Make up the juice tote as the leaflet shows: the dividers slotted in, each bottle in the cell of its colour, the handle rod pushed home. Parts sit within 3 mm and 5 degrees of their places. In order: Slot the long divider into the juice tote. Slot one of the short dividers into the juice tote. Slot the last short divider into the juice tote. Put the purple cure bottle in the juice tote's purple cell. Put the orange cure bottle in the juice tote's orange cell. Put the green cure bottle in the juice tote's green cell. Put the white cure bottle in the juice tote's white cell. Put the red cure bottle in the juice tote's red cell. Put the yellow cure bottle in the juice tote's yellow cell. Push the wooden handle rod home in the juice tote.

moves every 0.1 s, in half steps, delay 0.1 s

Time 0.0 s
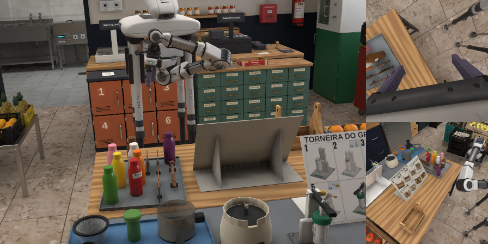C519 R456621741484599500513502599110e546598763

hold
B505498500
B517495500
B533490500
B544487500
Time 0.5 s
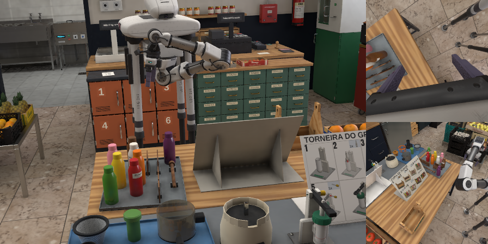C519 R455621735484599499513503599110e545598756

B546486500
B538488500
B523493500
hold
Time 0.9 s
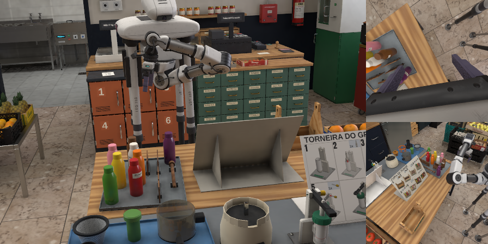C519 R454621718484599500513502599110e543598740

hold
hold
hold
hold
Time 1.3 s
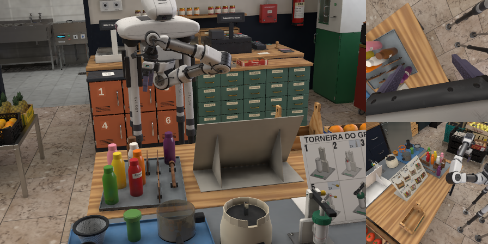C519 R454621719484599500513502599110e544598740

hold
hold
R501504490500496500500
R504510477500490500493
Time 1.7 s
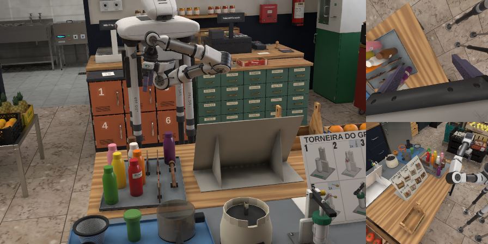C519 R454621718484599500512502599110e544598740

R505518457500480503500
R506524440502472504485
R509534418500464506500
R512540403499456504490
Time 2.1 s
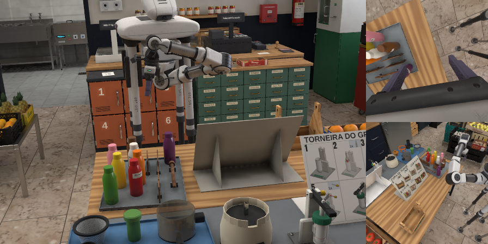C519 R455626706482598498493501600095e544600740

R514544394499452504500
R512546390498450506492
R513546388496450505500
R513546388496450505491
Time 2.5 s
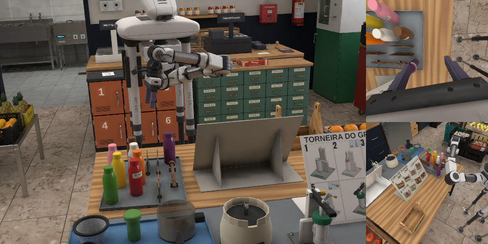C519 R458636684481598491460501591078e543602737

R512546387496450505500
R512546387496448505492
R515546387496448505500
R515544387493450505491
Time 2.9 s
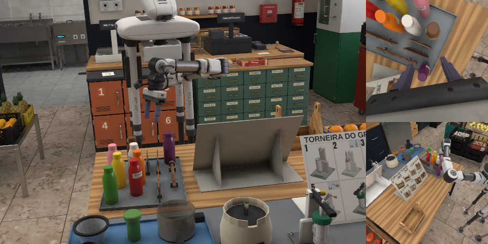C519 R461645661483597483430500571061e538603730

R515544387493450505500
R513546388493450502492
R515546387493448502500
R515546387493448502491
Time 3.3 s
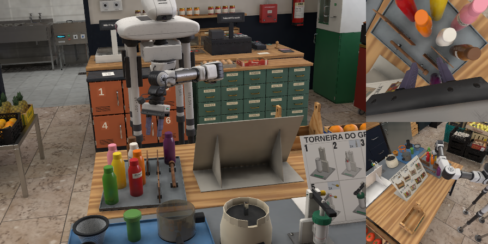C519 R465654638488596475409500542044e530606721

R516546388493450502500
R514546391493452502494
R514550397492456501500
R512554408492460501497
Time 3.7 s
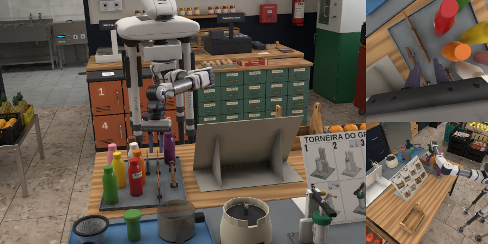C519 R468664616497595469400500509029e518611711

R510552427494470500500
R505546444497480500500
R501536464497488500500
R500528482
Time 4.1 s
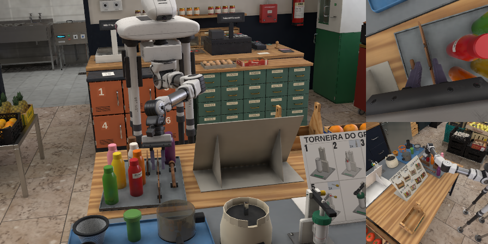C519 R470674604502594467400500493026e508617705

R499514492
R500504497
hold
hold
R498506496500500500503
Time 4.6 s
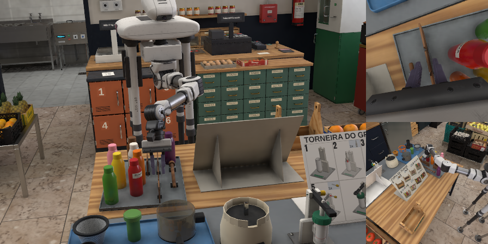C519 R470676603502594466400500492026e507618704

R499512492500500500494
R498522487
R499528486499500502491
R499526489
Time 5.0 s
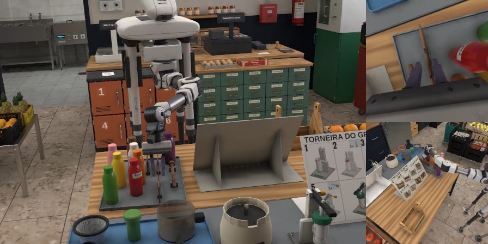C519 R470679601502594466400499492023e505620703

R502518491
R500510494
hold
hold
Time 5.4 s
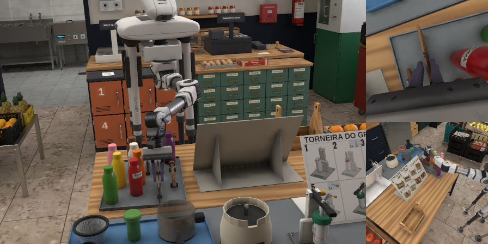C519 R470683599502594466400499492017e504622702

R500500500500500500483
hold
hold
hold
hold
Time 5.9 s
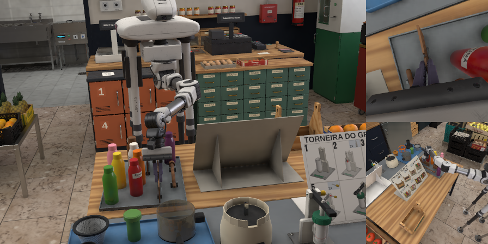C519 R470683599502594466400499492003e504622702

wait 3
R500490500
R500480500
R500464500
R500450500
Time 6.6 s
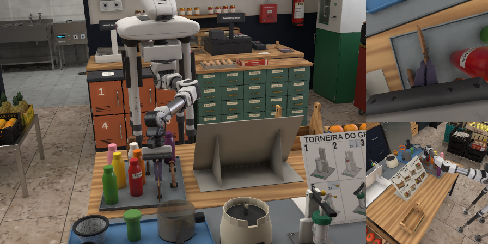C519 R470680599502594466400499492003e504620703

R500430500
R500414500
R500400500
R500388500
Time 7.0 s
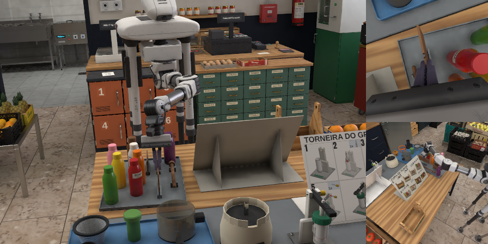C519 R470665599501594466400499492003e503612703

R502382501
R502382501
R503382500
R503384500500498500500
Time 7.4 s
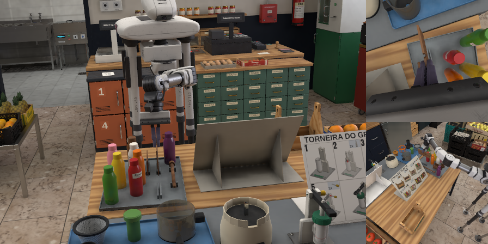C519 R470641600501594466400499493003e497601704

R510392506498496499500
R520404514498494499500
R536422523501492498500
R548440530500488500500
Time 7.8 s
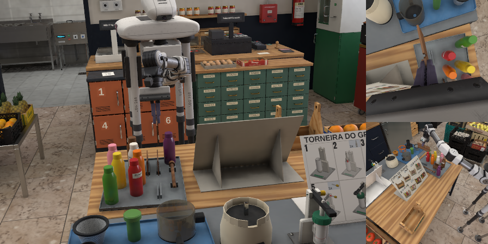C519 R473620602502594465401499490003e493592705

R566460540500484500500
R580474552500482500500
R591488559502480501500
R595498564502478501500e598500551
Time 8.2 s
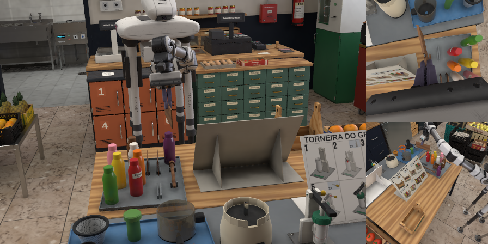C519 R487612611507594466402499479003e509587714

R599504566502476501500e595512552
R601504567502476501500e587510558
R602502568502476501500
R602502568501476498500
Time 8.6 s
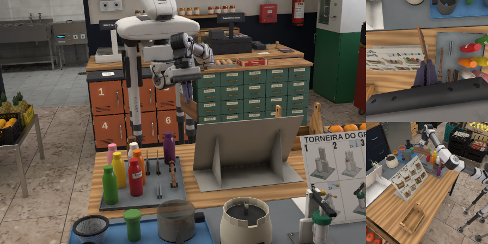C519 R507612624512594467407499463003e527588726

R601504567501476498500
R601504567502476501500
R601502567502476501500
R601502567502476501500
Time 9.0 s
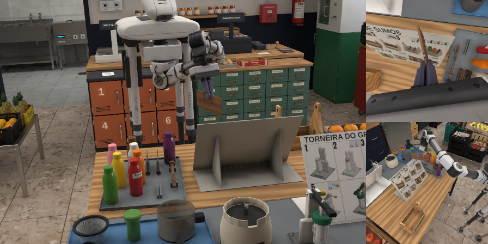C519 R528613638517594470415499447003e539588740

R601502567500476500500
R601502567500476500500
R601502567500476500500
R601502567501476498500
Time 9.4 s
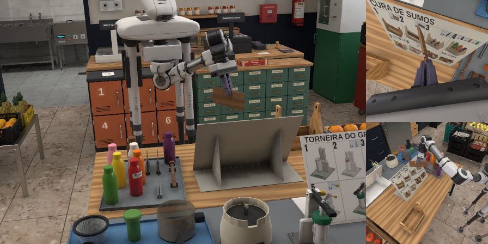C519 R548613652522594474425499434003e546588754

R601502567501476498500
R601502567502476501500e523512553
R601502570502476501500
R601504570500476500500
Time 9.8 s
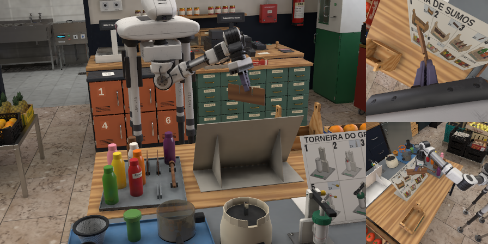C519 R569613666525594478438499422003e551589765

R601502567501476498500
R601502567500476500500
R599502568500476500500
R599502568500476500500
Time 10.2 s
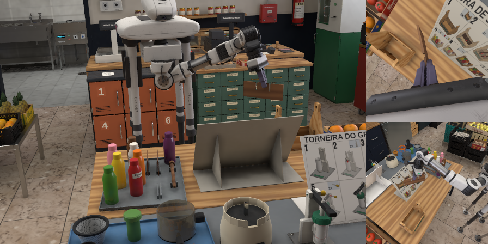C519 R590614681529594483452499412003e553590774

R599500568501476498500
R601502567501476498500
R599504568501476498500
R596506566500476500500
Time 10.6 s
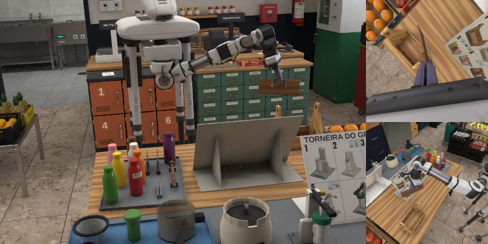C519 R610615695531594488468499405003e554591777

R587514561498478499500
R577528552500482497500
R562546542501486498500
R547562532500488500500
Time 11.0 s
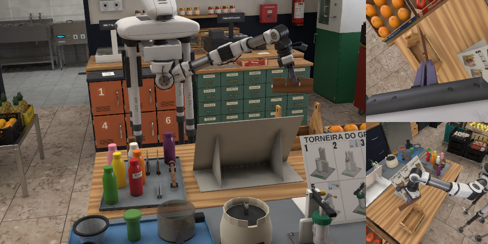C519 R627619707533594493481499402003e555594778

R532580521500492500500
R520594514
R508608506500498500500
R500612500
